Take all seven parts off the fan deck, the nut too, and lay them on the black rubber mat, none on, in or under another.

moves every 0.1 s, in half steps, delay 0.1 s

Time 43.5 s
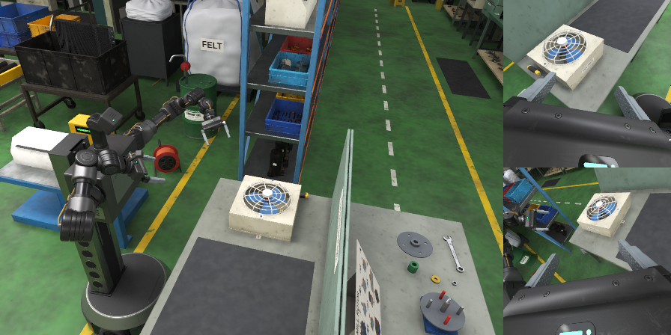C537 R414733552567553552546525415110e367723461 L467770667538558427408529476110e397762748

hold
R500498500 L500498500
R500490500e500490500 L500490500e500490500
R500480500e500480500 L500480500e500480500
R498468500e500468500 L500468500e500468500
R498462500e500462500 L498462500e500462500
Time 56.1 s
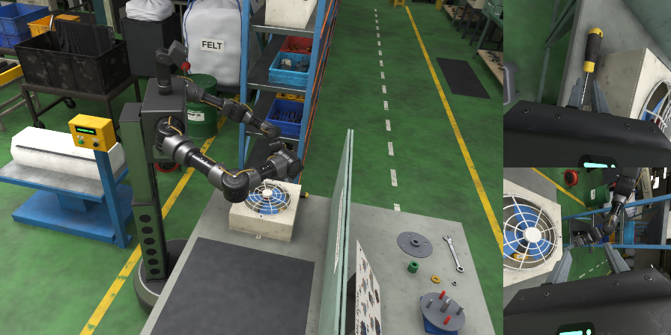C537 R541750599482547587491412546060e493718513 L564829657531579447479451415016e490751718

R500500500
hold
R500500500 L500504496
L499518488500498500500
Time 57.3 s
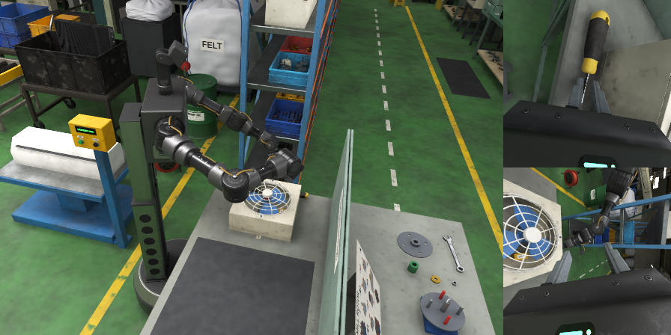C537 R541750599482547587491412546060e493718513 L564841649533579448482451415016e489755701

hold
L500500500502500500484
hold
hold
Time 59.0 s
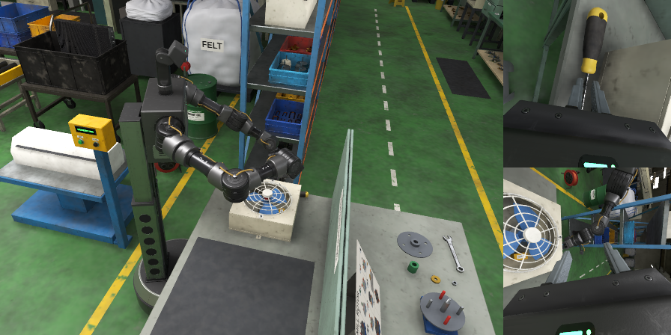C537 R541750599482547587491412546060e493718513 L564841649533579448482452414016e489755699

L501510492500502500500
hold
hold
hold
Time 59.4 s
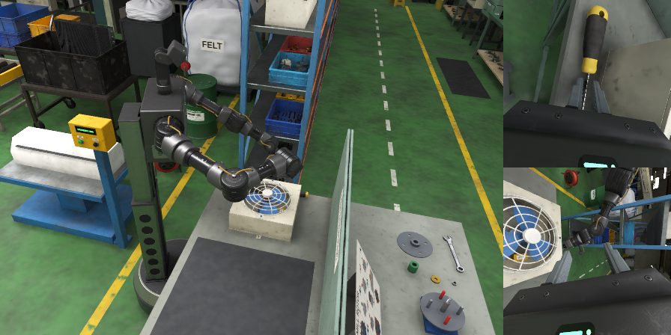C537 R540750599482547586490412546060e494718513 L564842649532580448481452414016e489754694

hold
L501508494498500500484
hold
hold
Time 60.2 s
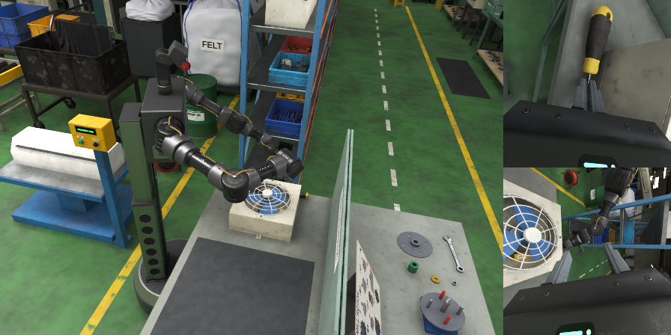C537 R541750599482547587491412546060e493718513 L564842648532579448481451415005e489754693

L500490504
L499468506
R499504508 L503432510
R496506516 L502404516
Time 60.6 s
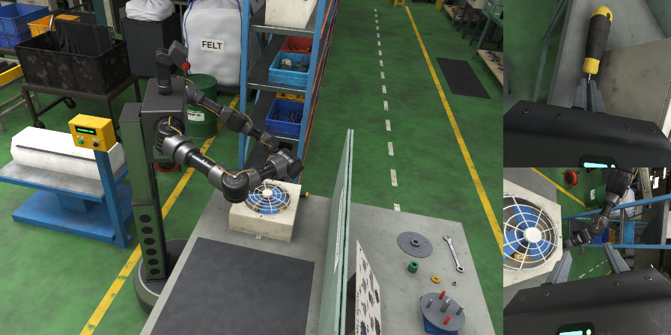C537 R541750599482547587491412546060e493718513 L564839648532580448481452414005e490754705

R493510523 L502388518498504498500
R493512525 L498382516498508498500
R493516527 L481386508496524498500
R493518527 L462388501493544493500
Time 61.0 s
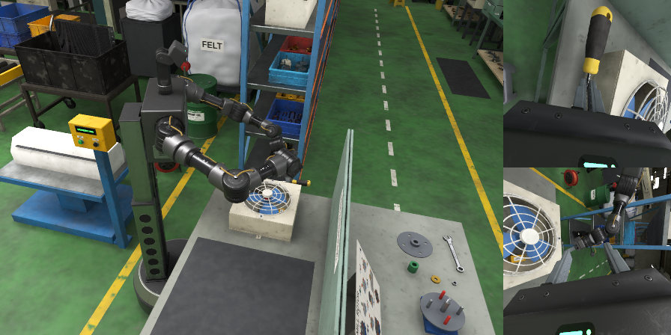C537 R540752603482547586491412546060e494721514 L564817652531579447477452415005e491747722

R492516529 L436400494487568490500
R494514530 L416406492484582486500
R492516529 L407410489478590481500
R493516527 L403412488472590479500
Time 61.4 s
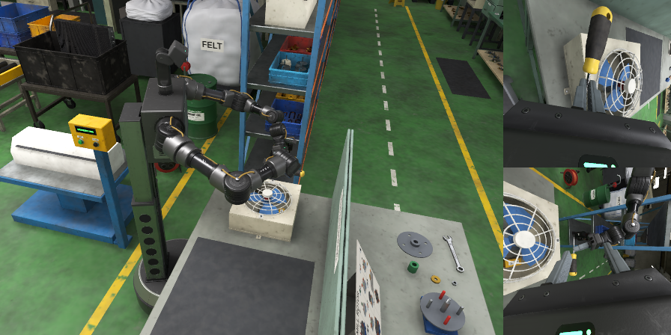C537 R539756610482547586491412546060e495724516 L549795651504570429433450446005e493737731

R493512523 L405412487466588478500
R496510518 L409412487464582478500
L438432481474558485500
L469454474485532492500
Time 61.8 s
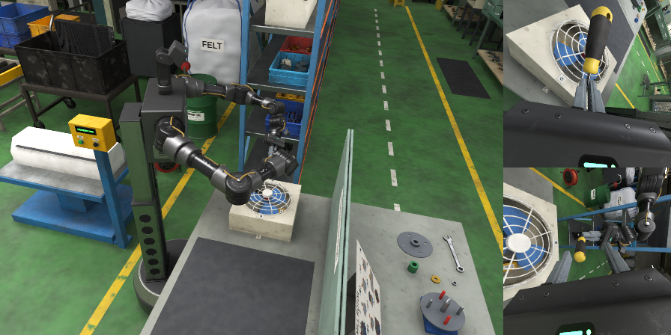C537 R538758614482547586491412546060e496726518 L533780649476557422411455495005e495728733

R500500500 L490478479
L499492492498504500500
hold
L500498502498500500500
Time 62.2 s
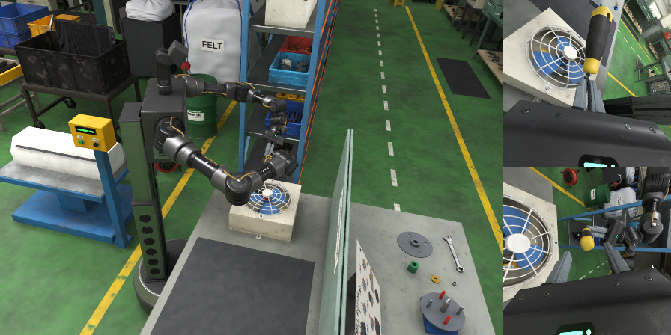C537 R538759613482547587491412546060e496726518 L531776645470555422410457504005e496726730

hold
hold
hold
R498506516498498500500
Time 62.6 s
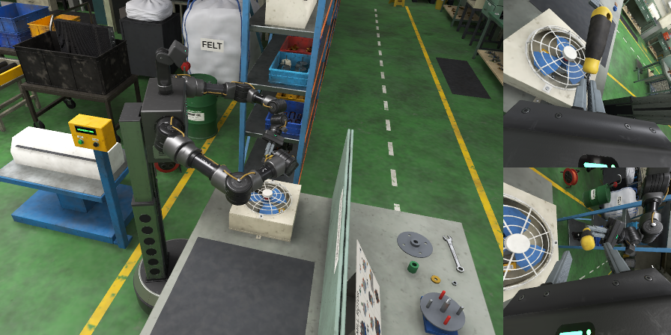C537 R538758614482547587491412546060e496726518 L531776646470554421410457505005e496726730

R496516536498496500500
R491526557496496502500
R490532567496496502500e525514543
R488536571e521520543
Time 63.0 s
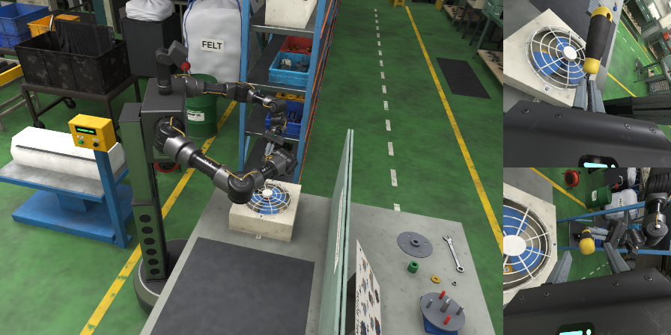C537 R537762621480548585490413547060e500728525 L531776645470554422410457505005e496726730

R484536565e514524536
R484530550
R490522537
R495512522
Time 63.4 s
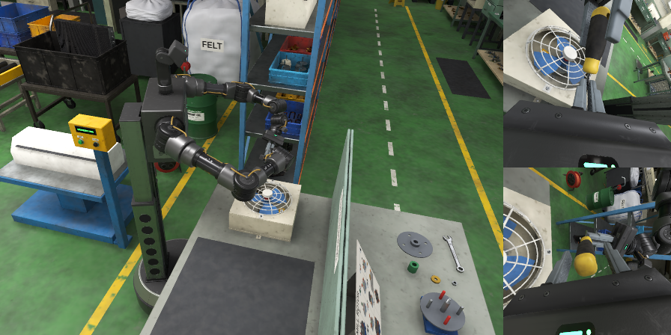C537 R534769634479549585490413548060e503733531 L531776646470554421410457505005e496726730

hold
hold
hold
hold
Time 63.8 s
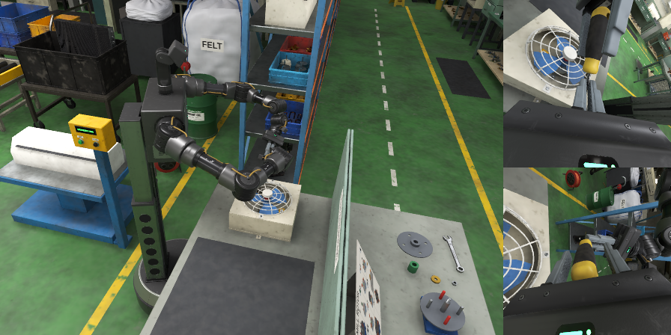C537 R534770636479549585490413548060e503733532 L531776646470554421410457505005e496726730

hold
R498500500500500500460
R498500500500500500460
R500500500500500500460
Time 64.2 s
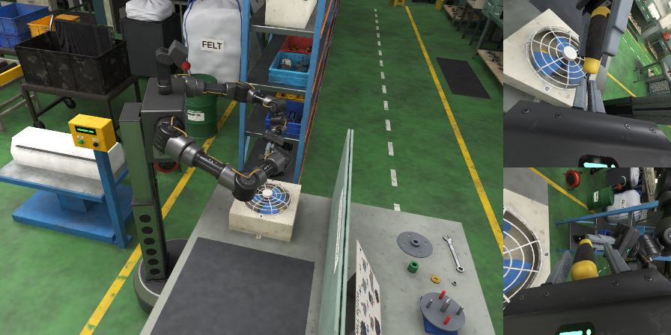C537 R534770635479549585490413548049e503733532 L531776646470554421410457505005e496726730

R500498500500500500460
R500498500500500500470
hold
hold
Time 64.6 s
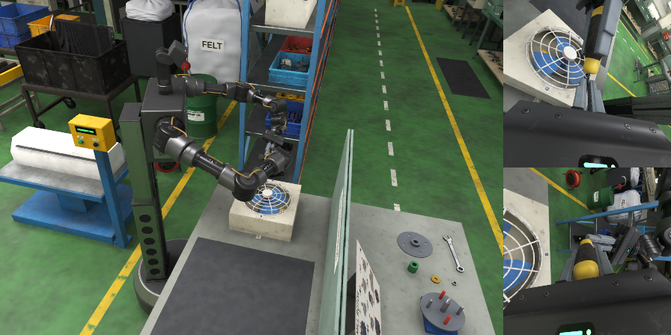C537 R534770635479549585490413548029e503733532 L531776646470554421410457505005e496726730

hold
L500500500500500500525
hold
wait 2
R498500500
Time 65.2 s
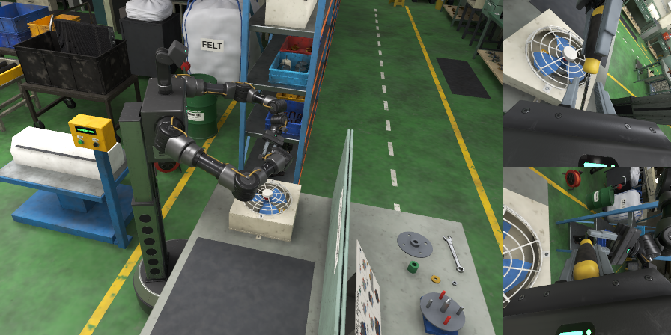C537 R534770635479549585490413548029e503733532 L531776646470554421410457505030e496726730

hold
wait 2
L496484516
R500498502498498498500 L492470535
R501492506489492489500 L481460562
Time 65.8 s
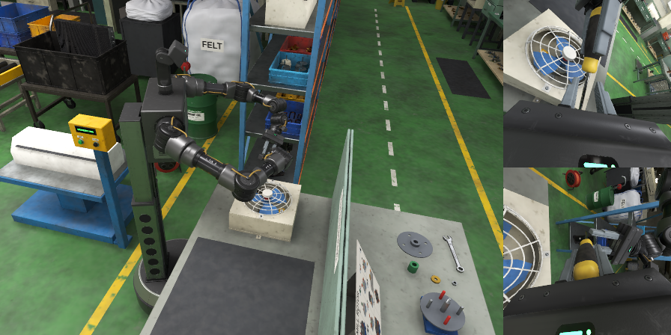C537 R534770635479549584489413548029e503733532 L531774648470554421410457505030e495724733

R505486513479482475500 L466464579
R510480519468472462500 L451486591
R511476523459464453500 L439512593
R515476524454460448500 L438524581
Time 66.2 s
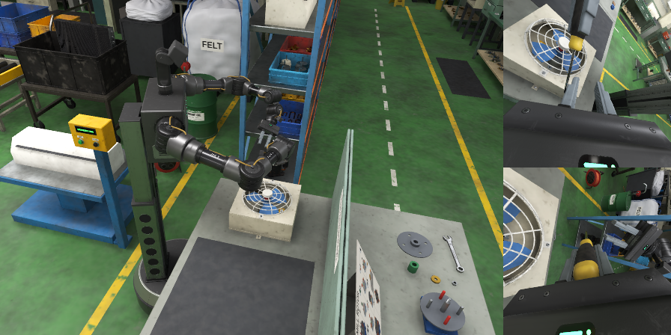C537 R536767638480569569462429559029e510719542 L522770665470554421410457504030e487725751

R518482522452456448500 L450520563
R518498520451452452500e524392618 L472512533
R518516518450450460500e511394630
R517534512448448466500e497402641 L498500498
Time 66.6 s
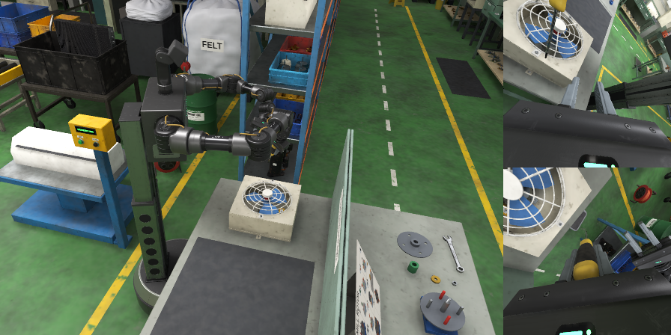C537 R539766643489592537425468558029e515697564 L515773674470554421410457505030e481727759

R514542504447448470500e487426641 L500500498
R508536497454454476500e484454619
R503530494464464484500e481468592
R501518494479480491500e485478555
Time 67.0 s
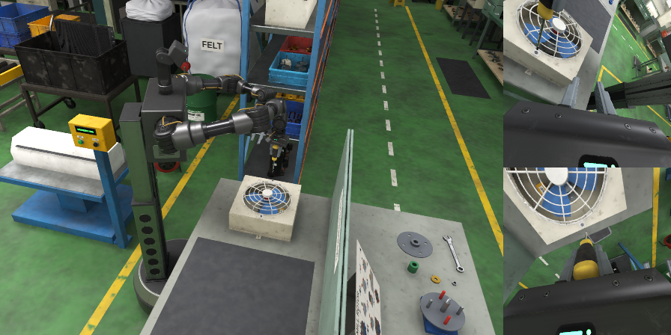C537 R541773643499600504407498536029e513686588 L515773674470554421410457505030e481727759

hold
R500500496
hold
hold
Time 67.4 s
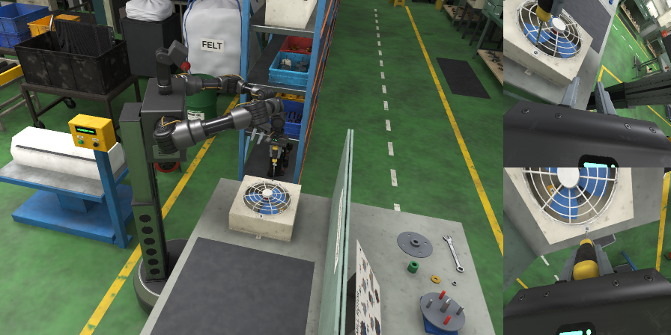C537 R541774642500600500405500533029e512685591 L515773673470554421410457505030e481727759

hold
hold
hold
R496514500
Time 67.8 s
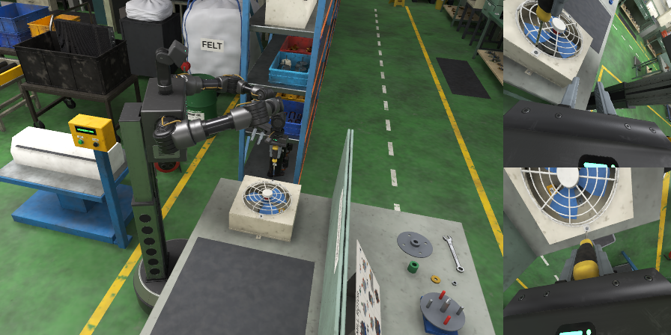C537 R541774642500600500405500533029e512685591 L515773673470554421410457505030e481727759

R494526501
R494532501
R498526502
R500524500
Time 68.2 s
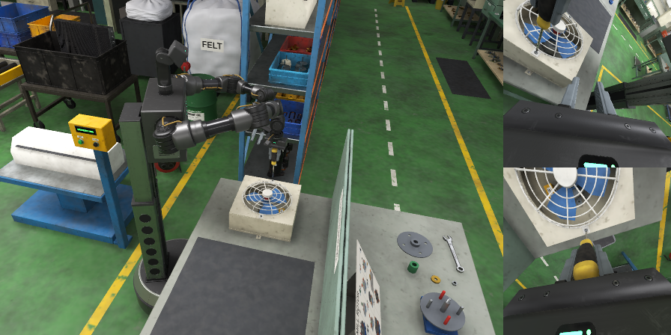C537 R540780643500600500405500533029e513689592 L515773673470554421410457505030e481727759

R500518500500492500500
R498510500500452500500
R498510498500406500500
R498510498500380502500e491472507
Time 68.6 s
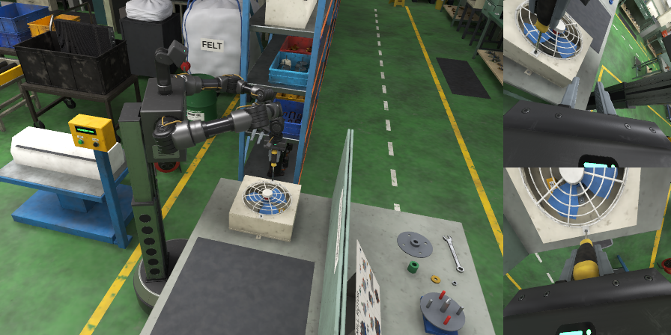C537 R540781642501600500400501502029e512688592 L515773673470554421410457505030e481727759

R500510498500374502500
R500510498500372500500
R500510498500372500500e495488507
R502510498500374500500e500500502
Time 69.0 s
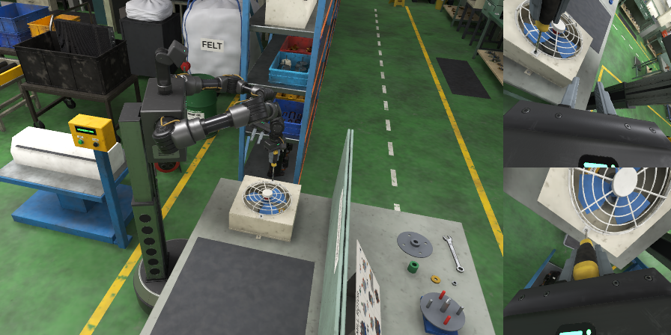C537 R540781642500600500434500425029e510682594 L515773673470554421410457505030e481727759

R502510498500374500500e502504500
R504510498500374500500e502504498
R504510498502372500500e502506498
R504510500502372500500e504512496
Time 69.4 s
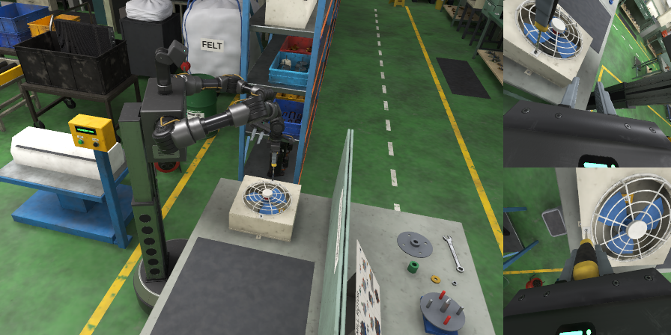C537 R540781642500600499525499403029e510682595 L515773673470554421410457505030e481727759

R504510500502374500500e502506496
R504510502502372500500e502504500
R504510502502374500500e502506498
R504510504502372500500e504512496
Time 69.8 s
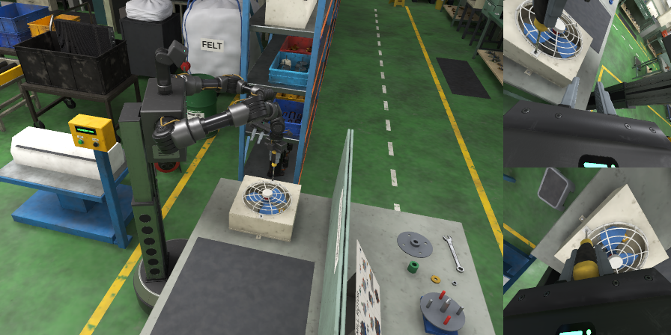C537 R541781642500600499585499447029e510682595 L515773673470554421410457505030e481727759

R504510504502374502500e502508496
R502510504502372502500e502504500
R502510504502372500500e502506498
R500510504502374500500e505510495
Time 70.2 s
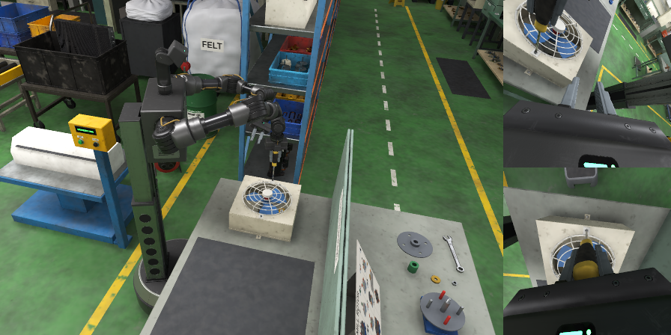C537 R541781642501600499595500531029e510682596 L515773673470554421410457505030e481727759

R500510504502382502500e502506498
R500510504502420502500
hold
hold
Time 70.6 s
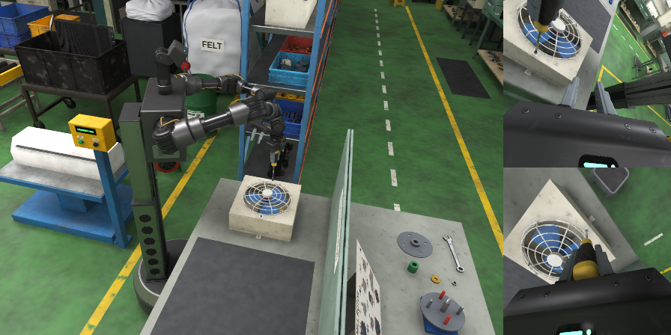C537 R541781642501600499564500577029e510681596 L515773673470554421410457505030e481727759

R500510502
hold
R500504502
R500494502
R500490502504524500500
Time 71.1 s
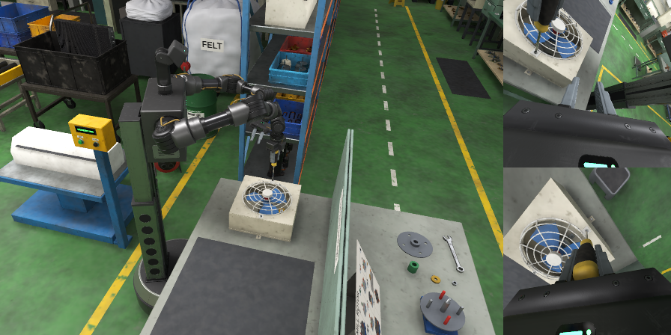C537 R541781642501600499564500577029e510681596 L515773673470554421410457505030e481727759

R500490500504570500500
R498496498502606500500
R498498496500620500500
R498500498500622500500
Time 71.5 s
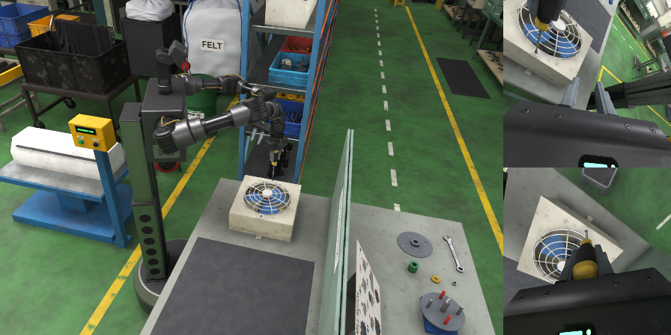C537 R541780642500600500597500525029e512685593 L515773673470554421410457505030e481727759

R500500498500624500500
R498500498500622500500
R498500498500622500500e505518495
R498500498500622500500e502510498
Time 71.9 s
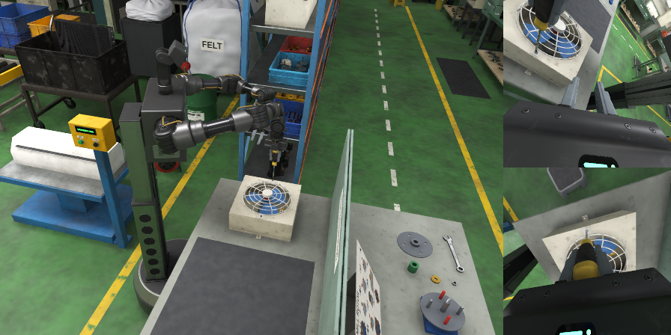C537 R541780642500600500583500444029e513690590 L515773673470554421410457505030e481727759

R496500500500624500500e500500500
R496500500500624500500e500498502
R496498500500624500500e500498500
R498500500500622500500e500502500
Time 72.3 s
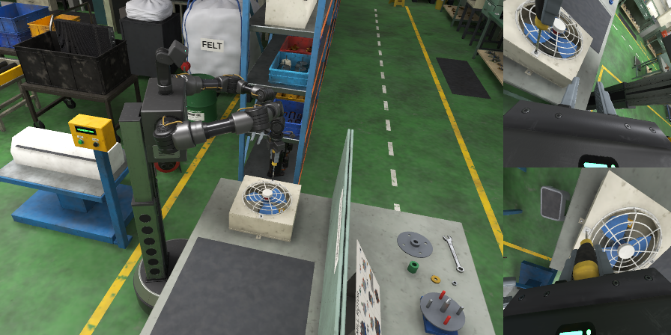C537 R541780642500600500522500402029e513690590 L515773673470554421410457505030e481727759

R498500502500622500500e498496500
R498500502500622500500e498496502
R498498502500622500500e500500502
R498500502500624500500e502508500
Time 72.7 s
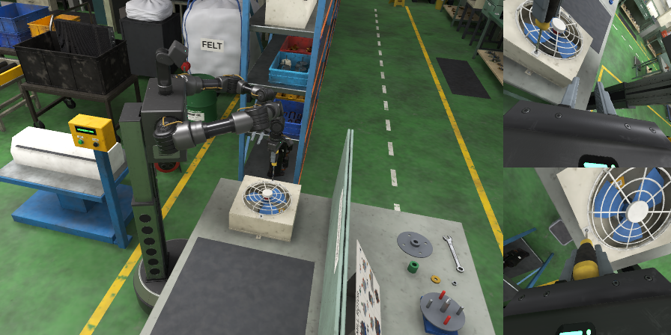C537 R540780642500600500441500419029e513690591 L515773673470554421410457505030e481727759

R500500502500624500500e500502500
R500500502500624500500e498494502
R500498502500624500500e500500504
R500500502500624500500e500500500
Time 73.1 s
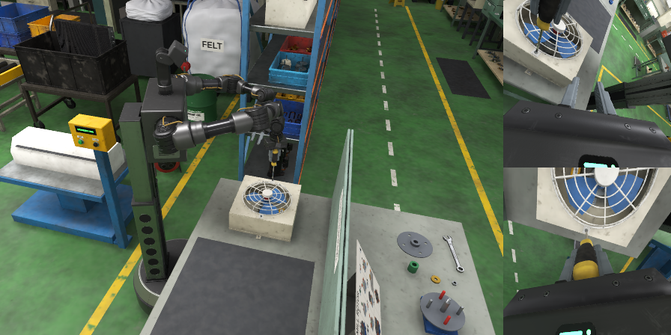C537 R540780642500600500400500492029e513690591 L515773673470554421410457505030e481727759

R500500502502624500500
R502504502500598500500
R500512500500552500500
R500514498500490500500
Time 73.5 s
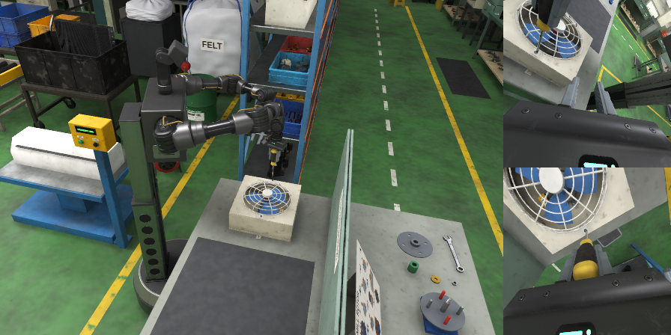C537 R541780643500600500421500562029e514693591 L515773673470554421410457505030e481727759

R498514498500430500500
R498514498500392500500
R498514498500378500500e493474505
R500512498500374502500
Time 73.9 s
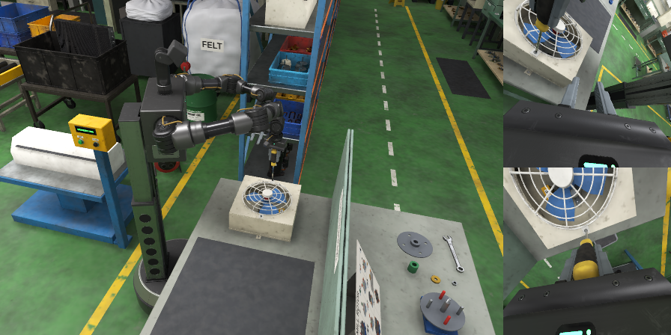C537 R540780643501600500402501518029e513690591 L515773673470554421410457505030e481727759

R498510498500374502500
R498510498498374500500
R498510498498374500500
R500510496500374502500
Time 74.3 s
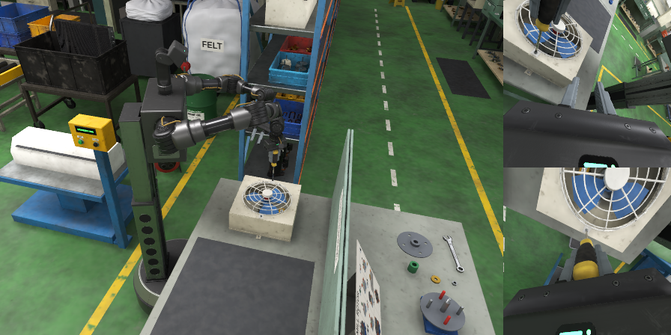C537 R540781642501600500422501437029e511684593 L515773673470554421410457505030e481727759

R502508496500374502500
R502508498500374500500e498494502
R502508500500372498500e502506500
R502508500500374500500e502508498
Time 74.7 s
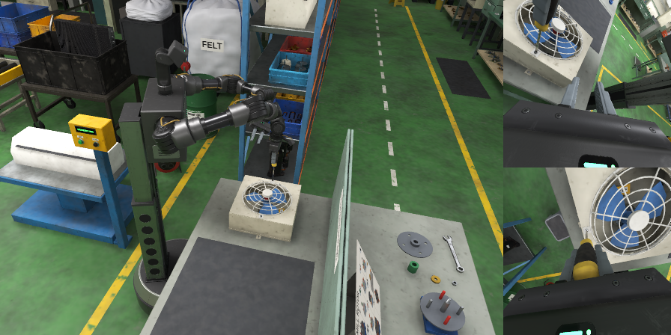C537 R540781642500600500507500400029e510682595 L515773673470554421410457505030e481727759

R504508500500374500500e502506500
R504508500502374500500e502504496
R504508500502372500500e505510495
R504508502502374500500e502506496
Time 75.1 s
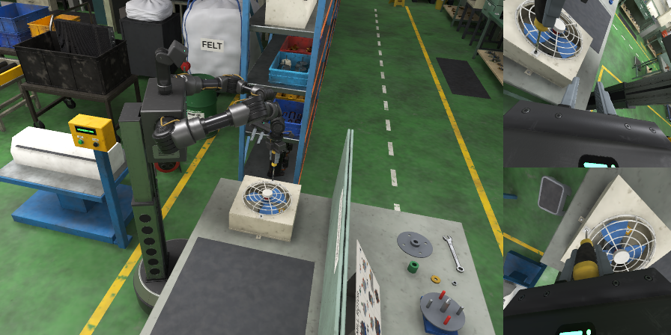C537 R541781642500600499580500440029e510682595 L515773673470554421410457505030e481727759

R504508504502374500500e502506498
R502508504502374500500e502504498
R502508504502374500500e500500498
R502508504502374502500e500502496
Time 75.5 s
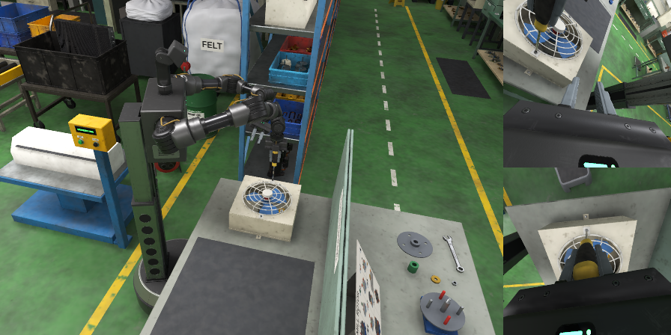C537 R541781642501600499598500521029e510682596 L515773673470554421410457505030e481727759

R499508506502374502500
R499508506502400502500
R498508504504444500500
hold
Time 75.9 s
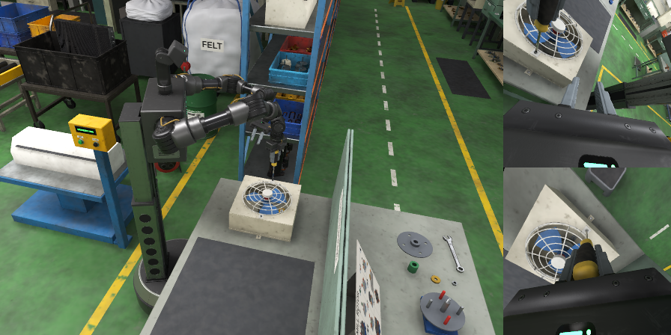C537 R541781642500600499566501575029e509680597 L515773673470554421410457505030e481727759

R498508502504494502500
hold
R500508504502498502500
hold
